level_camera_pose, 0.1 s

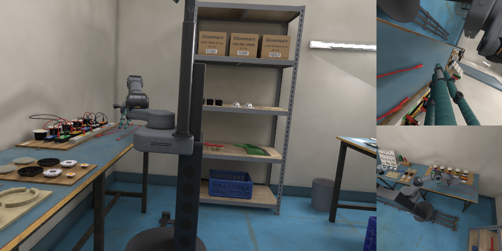R -381 274 1567, -1 50 -86, 86 -43 -26, 24. Base. Camera 1124, 1 16 99, 100 -6 0
R405568642499550414586457474024 B500500500

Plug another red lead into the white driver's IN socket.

R402576642497550414585457471024
